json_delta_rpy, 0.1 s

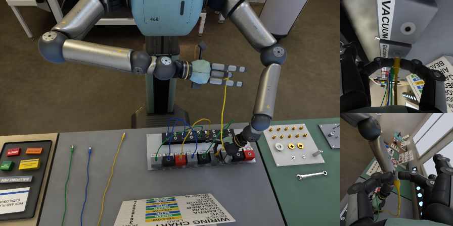R 477 187 538, 0 99 -16, 77 11 63, 6, tips 0 -14 128, 23 78 145, 0 9 130, -23 77 145. L 585 225 68, 3 -50 -87, 99 11 -3, 7, tips 0 15 127, 23 -78 145, 0 -10 130, -23 -77 145. Base. Camera 972 -95 1049, -56 10 -83, 9 99 5

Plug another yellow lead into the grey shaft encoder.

{"right": {"grip": 0.00}, "left": {"position": {"x": 0.0, "y": -0.8, "z": 2.5}, "grip": 0.00}}
